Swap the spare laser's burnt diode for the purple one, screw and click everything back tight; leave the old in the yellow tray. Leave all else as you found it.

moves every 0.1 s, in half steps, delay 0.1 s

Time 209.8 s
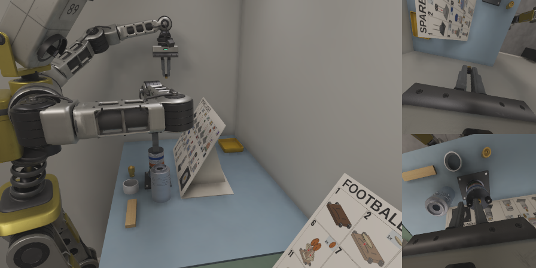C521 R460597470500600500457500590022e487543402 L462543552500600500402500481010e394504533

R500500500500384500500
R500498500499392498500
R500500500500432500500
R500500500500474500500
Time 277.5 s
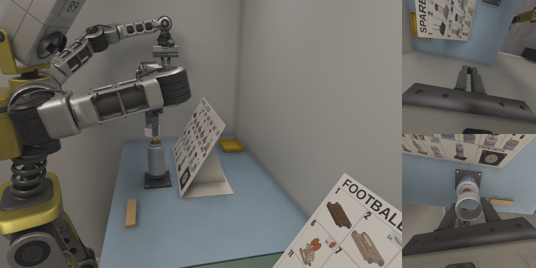C521 R459584474500600500553500415053e484528407 L462543552500600500402500481010e394503534

R505532504
R500520500
hold
hold
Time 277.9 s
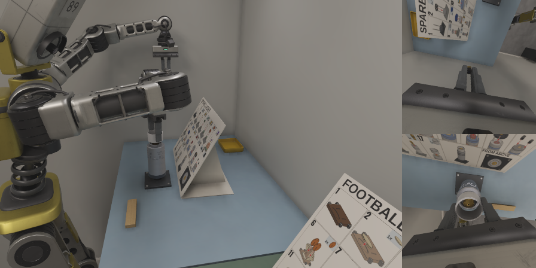C521 R460589475500600500553500415053e484531407 L462543552500600500402500481010e394503534

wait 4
R500508500
R501514502
R499516503
R498514501
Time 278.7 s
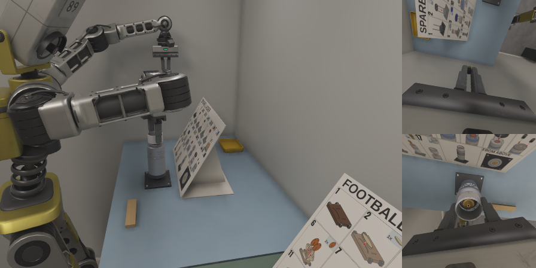C521 R460591475500600500553500415053e485532408 L462543552500600500402500481010e394503534

R500508500
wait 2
R500506500
R500504500
hold
R499504498
hold
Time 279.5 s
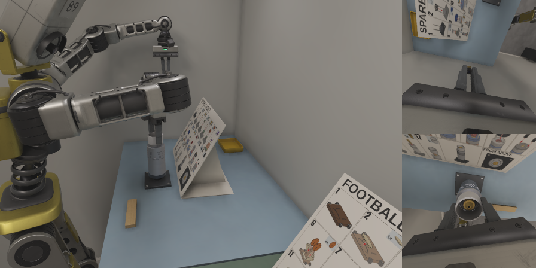C521 R460591475500600500553500415053e485532408 L461543552500600500402500481010e394503534

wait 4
R499500498
R499496498
hold
hold
hold
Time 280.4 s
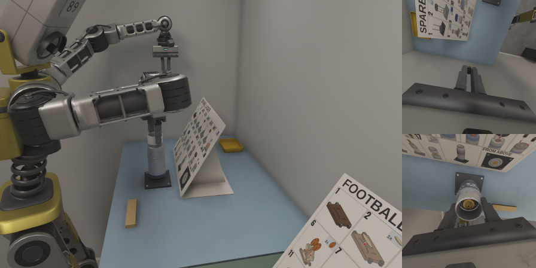C521 R459590475500600500553500415053e485532407 L462543552500600500402500481010e394503534

hold
hold
hold
R501500502
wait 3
R500504500
R500506500
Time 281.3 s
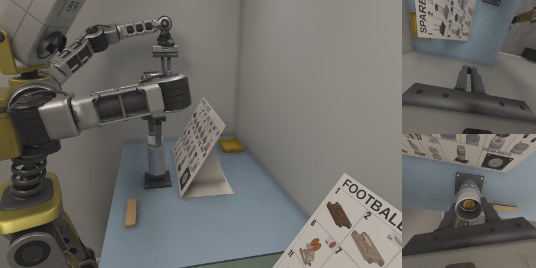C521 R460590475500600500553500415053e485532407 L462543552500600500402500481010e394503534

R500508500
R500506500
hold
hold
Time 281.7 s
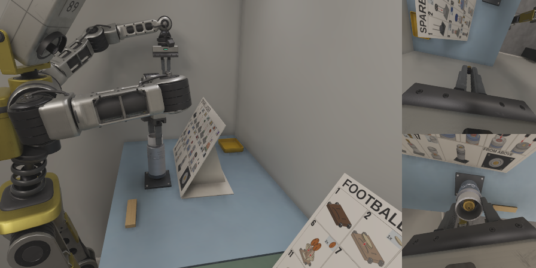C521 R460592475500600500553500415053e485532407 L462543552500600500402500481010e394503534

R500508500
R500514500
R500518500
R500524500
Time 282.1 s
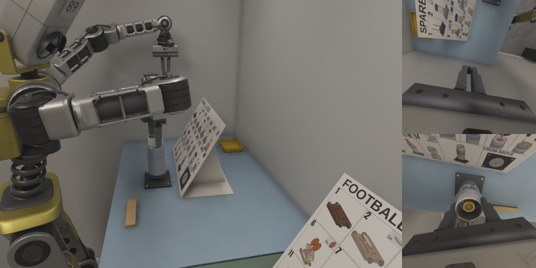C521 R460593475500600500553500415053e485533408 L461543552500600500402500481010e394503534

hold
hold
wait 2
R500512500
R500502500
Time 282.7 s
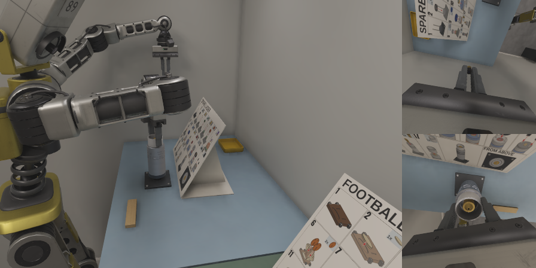C521 R460593475500600500553500415053e485533407 L461543552500600500402500481010e394503534

R500496500
R500492500
hold
hold
R500496500
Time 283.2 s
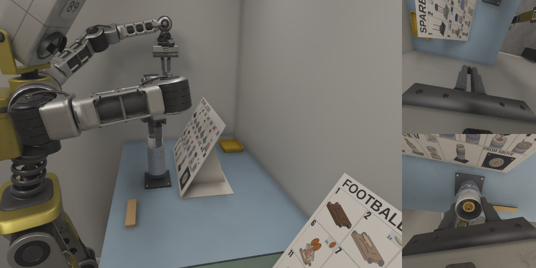C521 R460593475500600500553500415053e485533407 L462543552500600500402500481010e394503534

R500500500
hold
hold
R500500500500500500522
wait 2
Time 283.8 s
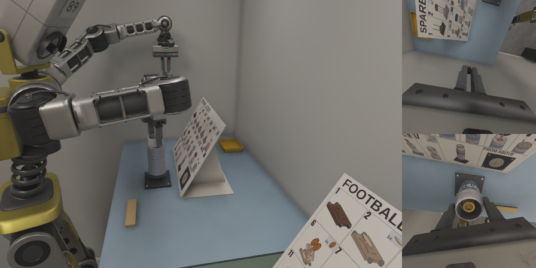C521 R460593475500600500553500415075e485533407 L462543552500600500402500481010e394503534

hold
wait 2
R500480500
R499460498
R503448492
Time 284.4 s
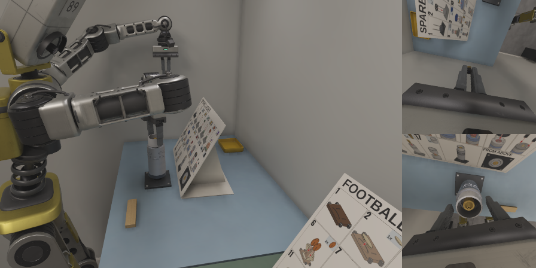C521 R460588475500600500553500415075e484531407 L462543552500600500402500481010e394503534

R506448481
R516450453
R523456427
R527468418e510484416
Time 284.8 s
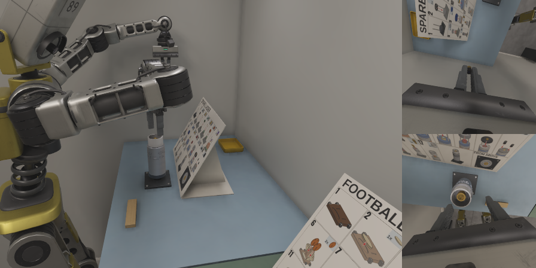C521 R463578465500600501553500415075e486526397 L462543552500600500402500481010e394503534

R523484424e505490420
R516502449
R510516472
R505516488
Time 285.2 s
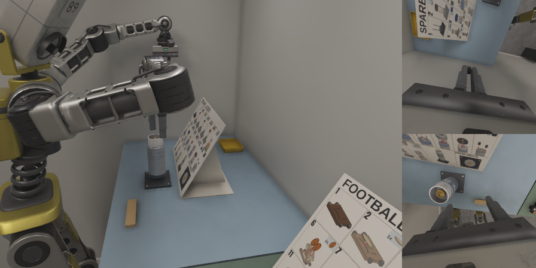C521 R466577453500600501553500415075e487526384 L462543552500600500402500481010e394504534

hold
hold
hold
B500500499
B500500495
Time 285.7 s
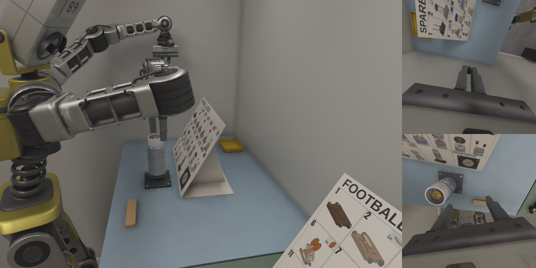C521 R466578453500600500553500415075e487526384 L462543552500600500402500481010e394504534

B500500489
B500500482
B500500477
L502500499 B500500472
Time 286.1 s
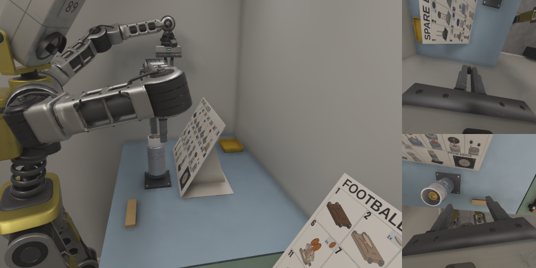C521 R468578448500600500549500413075e485526378 L468543548500600500401500486010e399504533

B500500466
R501500497 B500500460
L501500497 B500500455
B500500451
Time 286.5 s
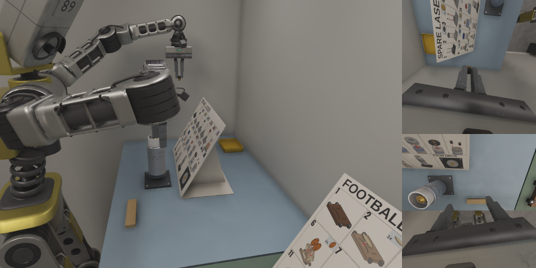C521 R469578439500600500540500408075e480526369 L480543538500600500400500496010e408504530

B500500446
B500500441
B500500437
B500500434
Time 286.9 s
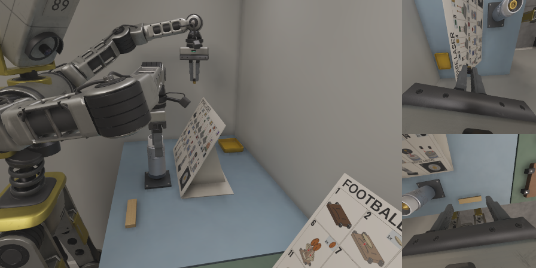C521 R470578423500600500524500403075e469526353 L497543518500600500401500513010e424504524

L502500499 B500500430
B500500427
B500500424
B500500421
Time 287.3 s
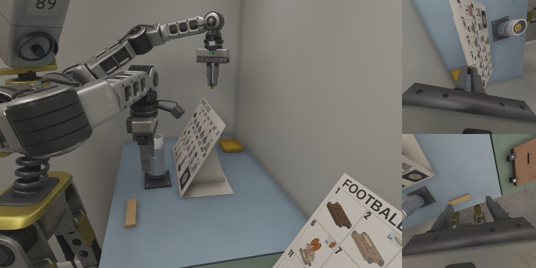C521 R466578400500600500499500400075e446526330 L516543486500600500407500537010e449504507

B500500419
B500500418
B500500417
B500500416
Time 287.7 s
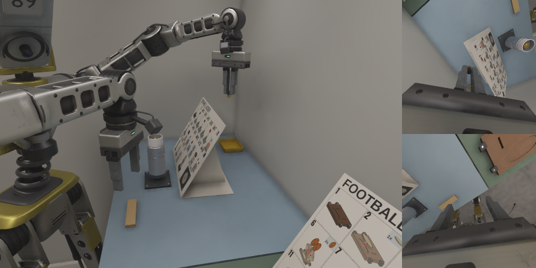C521 R457578378500600500474500403075e420526316 L526543449500600500419500559010e466504486

B500500415
B500500415
B500500415
B500500416
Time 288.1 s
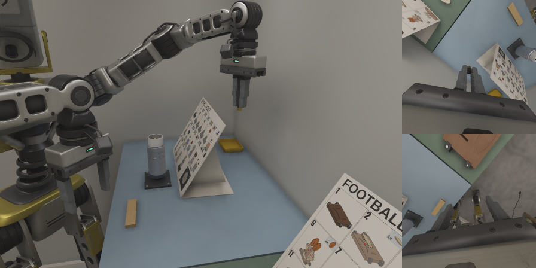C521 R441578359500600500450500413075e390526308 L527543410500600500437500578010e479504461

B500500417
B500500419
B500500421
B500500423
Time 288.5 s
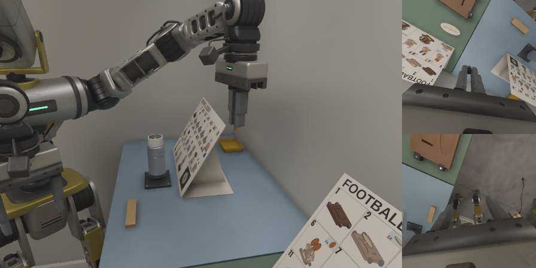C521 R423578345500600500430500428075e360526308 L518543373500600500458500591010e484504434

B500500426
B500500429
B500500432
B500500436
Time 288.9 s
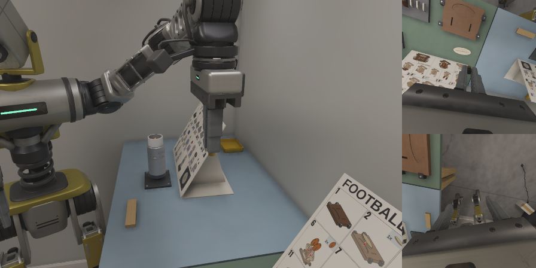C521 R403578336500600500416500445075e335526314 L503543343500600500479500598010e483504410

B500500440
B500500445
L501498502 B500500449
B500500454
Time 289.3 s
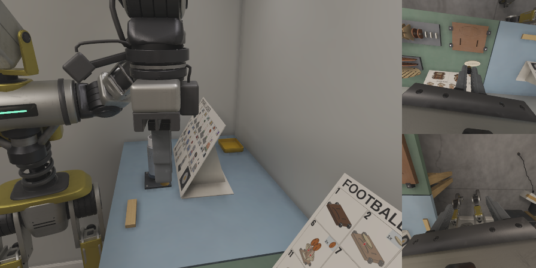C521 R388578333500600500408500460075e316526323 L486543322500600500496500600010e478504392

B500500459
B500500465
B500500470
L501500502 B500500475
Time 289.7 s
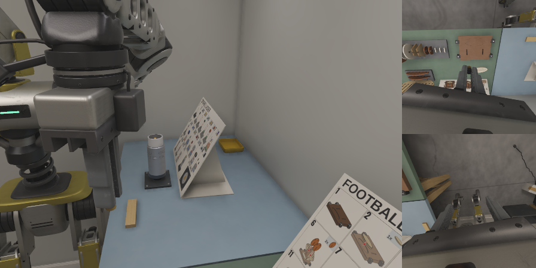C521 R377578332500600500404500471075e305526330 L474543311500600500507500600010e474504381

B500500481
R503500501 B500500487
L503500501 B500500493
B497500498
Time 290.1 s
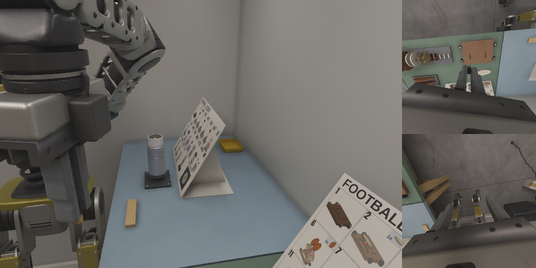C521 R373578332500600500403500475075e301526334 L469543307500600500512500599010e472504377

B486500500
B470500500
B456500500
B448500500
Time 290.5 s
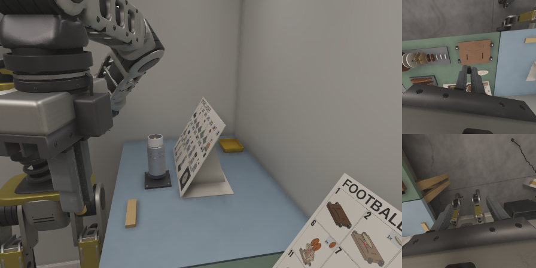C521 R371578343500600500403500475075e299526345 L467543318500600501512499599010e470504388

B449500500
B456500500
B469500500
B486500500
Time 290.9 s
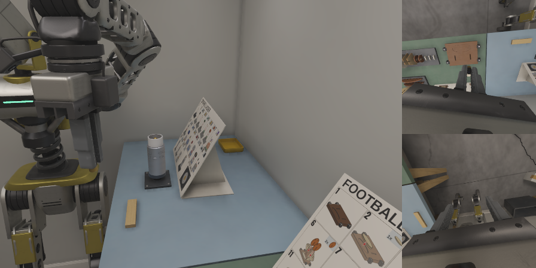C521 R366578363500600499403500475075e294526363 L463542338500600500512500599010e466504407

B498500504
B502500514
B502500526
R502498504 L503498505 B500500538
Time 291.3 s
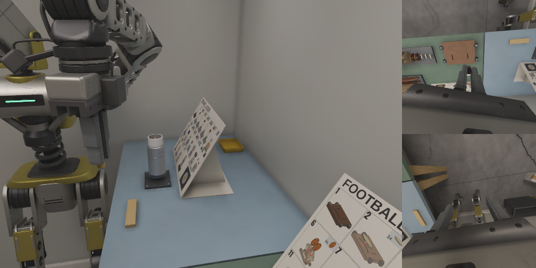C521 R370578362500600500404500471075e298526361 L467543341500600500508500600010e467504411

B499500548
R502500499500498500500 B499500557
L501500502 B500500565
B500500571
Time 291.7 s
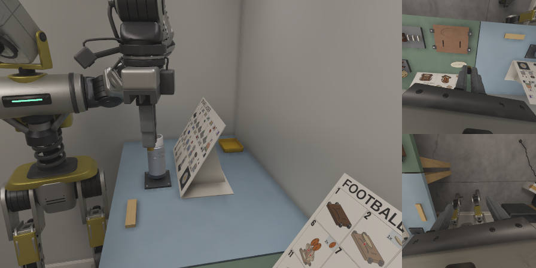C521 R384578364500600500410500457075e310526353 L483543357500600500493500600010e472504424

R501500502 B500500574
B500500576
B500500577
B500500575
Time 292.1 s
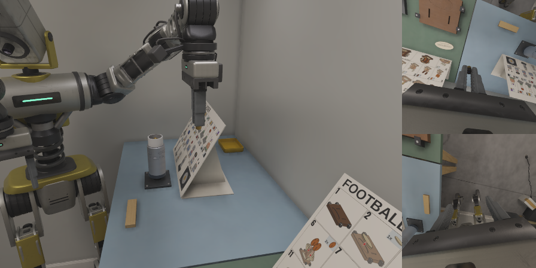C521 R407578371500600500424500435075e342526341 L505543389500600500468500595010e478504454

B500500571
B500500565
B500500558
B500500550
